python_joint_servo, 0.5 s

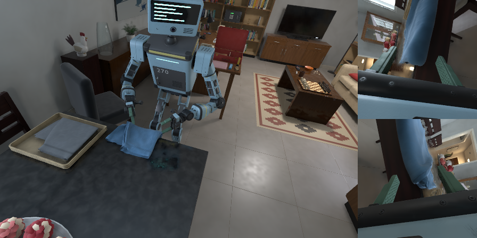R joints 20 30 -28 115 -164 14 -76, 486 -123 801, 82 55 -18, 22 -1 98, 80. L joints 23 31 -32 114 -164 14 -75, 486 108 801, 79 -58 -18, -21 1 -98, 81. Torso joints 411. Base. Camera 1393 420 1610, -78 -18 -60, -30 95 10
right.servo_j([0.350, 0.519, -0.488, 1.999, -2.861, 0.245, -1.321])
right.gripper.move(0.080)
left.servo_j([0.400, 0.544, -0.551, 1.986, -2.865, 0.236, -1.307])
left.gripper.move(0.081)
torso.move(0.411)
base.move(0.000, 0.000, 0.000)

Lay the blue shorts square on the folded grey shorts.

right.servo_j([0.406, 0.430, -0.482, 1.917, -2.725, 0.269, -1.504])
right.gripper.move(0.094)
left.servo_j([0.449, 0.452, -0.540, 1.909, -2.711, 0.268, -1.497])
left.gripper.move(0.094)
